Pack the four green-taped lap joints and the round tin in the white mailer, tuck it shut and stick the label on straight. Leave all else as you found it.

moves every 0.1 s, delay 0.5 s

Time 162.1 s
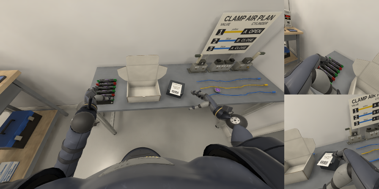C555 R584628330426557537533482593096t515488623i521606624m504606625r487607622l472604602e601616211 L451608328538560570584509446096t515512623i521394624m504394625r487393622l472396602e421629223

hold
R500503500 L500503500
R500510500e500509500 L500510500e500509500
R500518500e500518500 L500518500e500518500
R500523500e499523500 L500524500e500523499
R500525500e499523500 L500525500e500522497
R500525500e499522500 L500525500e500522497
R500520500e500521500 L500520500e500521501
R500512500e502518500 L500512500e500520506
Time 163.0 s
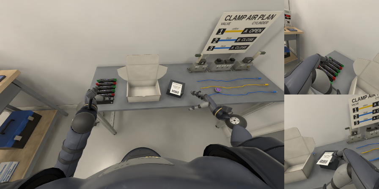C555 R584628330427557537533482593096t515488623i521606624m504606625r487607622l472604602e601615211 L451609328538560570584509446096t515512623i521394624m504394625r487393622l472396602e421627223

hold
hold
hold
hold
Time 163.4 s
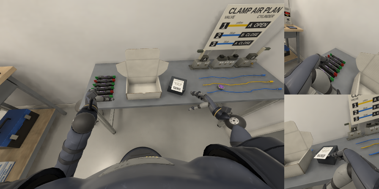C555 R584629330426557537533482593096t515488623i521606624m504606625r487607622l472604602e601615211 L451610328538560570584509446096t515512623i521394624m504394625r487393622l472396602e421627222

hold
B502500496
B507500483
B513500467
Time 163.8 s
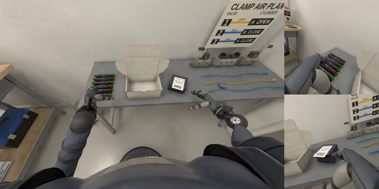C555 R584627330427557537533482593096t515488623i521606624m504606625r487607622l472604602e601616211 L451608328538560570584509446096t515512623i521394624m504394625r487393622l472396602e421629223

R501501501 L501501502 B517499459
B515499464
B509500480
R499499499 L499499497
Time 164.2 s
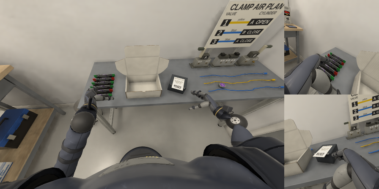C555 R584627330426557537533482593096t515488623i521606624m504606625r487607622l472604602e601616212 L451608328538560570584509446096t515512623i521394624m504394625r487393622l472396602e421629223

hold
hold
hold
R500501501
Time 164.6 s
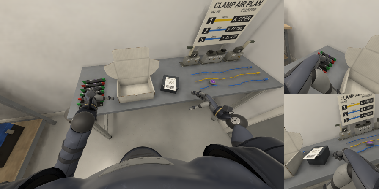C555 R584628329426557537533482593096t515488623i521606624m504606625r487607622l472604602e601616210 L452608328538561570584509446096t515512623i521394624m504394625r487393622l472396602e421629221

hold
hold
hold
hold
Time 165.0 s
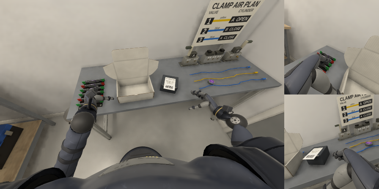C555 R584627330427557537533482593096t515488623i521606624m504606625r487607622l472604602e602616212 L451608328538560570584509446096t515512623i521394624m504394625r487393622l472396602e421629224

hold
hold
Li501500500m501500500r500516501l500505502
Li502500500r500543492l502529507
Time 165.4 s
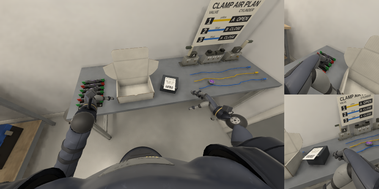C555 R583627330426557537533482593096t515488623i521606624m504606625r487607622l472604602e601616211 L451608328538560570584509446096t515512623i521394624m504394625r487393622l472396602e421629223

Li502500500m502500500r502561465l506557491
Lr503546448l507557463
Lr502519460l504530455
Ll500506469
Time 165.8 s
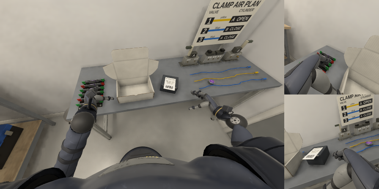C555 R583628330426557537533482593096t515488623i521606624m504606625r487607622l472604602e601616211 L451608328538560570584509446096t515512623i521394624m504394625r487394622l472396602e421629223

Lr500500496l500500491
Lt500498501i500504501m500502500r500500496l501499496
L499501502499501500500t500489501i500514501m500511500
L497502504498502501500t500489501i500514501m500512500
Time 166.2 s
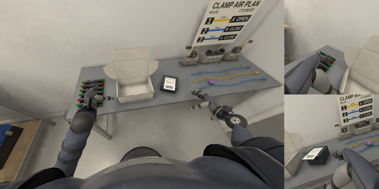C555 R583628330426557537533482593096t515488623i521606624m504606625r487607622l472604602e601616211 L451608328538560570584509446096t515512623i523395624m506394625r490460578l479461580e421629223

L494503508496505502500t500487500i501511500m500512500
L491505512494507503500t500488500i501511500m500512500
L489506515493509504500t500487500i500511500m500512500
L488507516493510504500t500486500i500511500m500512500
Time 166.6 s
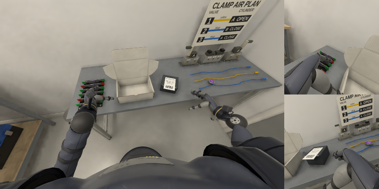C555 R583628330426557537533482593096t515488623i521606624m504606625r487607622l472604602e601616211 L451608328539560570584509446096t515511624i523398625m506395625r490460568l479461561e421629223

L487507514493511503500t500488500i500512500m500512500
L485507511493511503500t500490500i500512500m500512500
L484506509493511504500t500491500i500512500m500512500
L483506507494512504500t500491500i500507500m500507500
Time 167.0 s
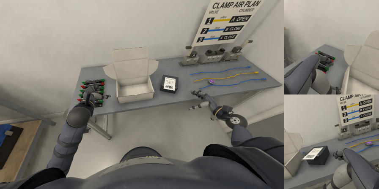C555 R583628330426557537533482593096t515488623i521606624m504606625r487607622l472604602e601616211 L449610331542566562579507439064t515493624i524416626m506413625r490460567l479461560e416627227

L481506504495513504500t500495500i500504500m500505500
L479507501495514504500t500496500m500504500
L478507500496513503500t500499499i500502499m500501499e471474493
L478508498497513503500t500493498i499504498m500504498r500499498l500500499
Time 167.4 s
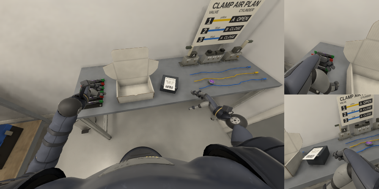C555 R583628330426557537533482593096t515488623i521606624m504606625r487607622l472604602e601616211 L443613336547574548568504427034t515479624i524431626m506428625r490460567l479461560e405621233

L478510497498512503500t500499500i500501500m500501500r500500499
L479512496499512503500t500495499i500502500m500503500r500500499
L480514495500511502500t501490498i499504499m500505499r500500497l500500497
L480514495501510502500t500501501i500498501m500499501r500500501l500500501
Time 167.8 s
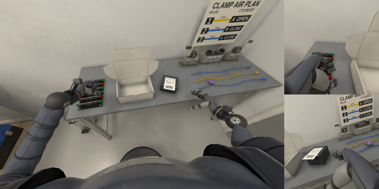C555 R583628330426557537533482593096t515488623i521606624m504606625r487607622l472604602e601616211 L435617337550580532552501415021t515472624i524437626m506436625r490460567l479461560e394612233

L480517495502508502500i500496501m500497501l500500501
L481518494502508502500i501496501r500500502
L483517494502507502500
L485514495503506502500
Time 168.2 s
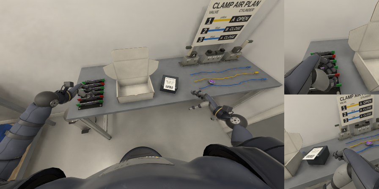C555 R583628330426557537533482593096t515488623i521606624m504606625r487607622l472604602e601616211 L426621336551583521536501407013t515467623i524440625m506439625r490460565l479461559e384602229

L489511497502504501500
L493506498501502500500
L498503499500501500500
hold
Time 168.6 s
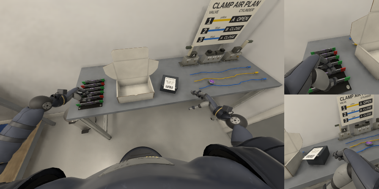C555 R583627330426557537533482593096t515488623i521606624m504606625r487607622l472604602e601616211 L418628333551584516524504403017t515469624i524437626m506437625r490460566l478461559e380596224

L500500500
hold
hold
L500502500
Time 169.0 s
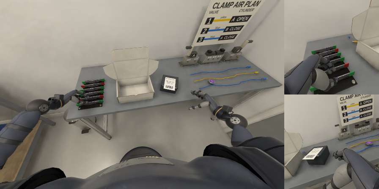C555 R583627330426557537533482593096t515488623i521606624m504606625r487607622l472604602e601616211 L414632332551584516519507402017t515469624i524437626m506437625r490460566l478461559e379594221

L501505499
L501509499
L500513499
L500514499
L500513499
L500510500
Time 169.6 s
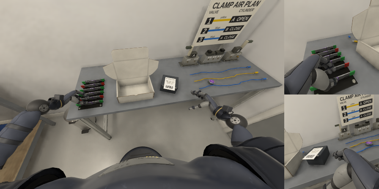C555 R583627330426557537533482593096t515488623i521606624m504606625r487607622l472604602e601616211 L414633332551585515518507402017t515469624i524437626m506437625r490460566l478461559e379594221

L500506500
L500503500
hold
hold
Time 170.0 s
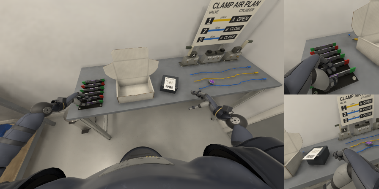C555 R583627330427557537533482593096t515488623i521606624m504606625r487607622l472604602e601616211 L414638331551585515518507402017t515469624i524437626m506437625r490460566l478461559e380596221

hold
Lt500494500i500506500m500505500
hold
Lt500494500i500507500m500505500
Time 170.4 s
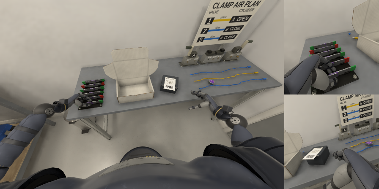C555 R583628330426557537533482593096t515488623i521606624m504606625r487607622l472604602e601616211 L414640331551585515518507402017t515469624i524437626m506437625r490460566l478461559e381597221

Lt500495500i500507500m500505500
Lt500495500i500507500m500505500
Lt500500499i499502499m500505500
Lt500495498i498505498m500502499
Lt501486495i498508497m500505497r500499498l501500499
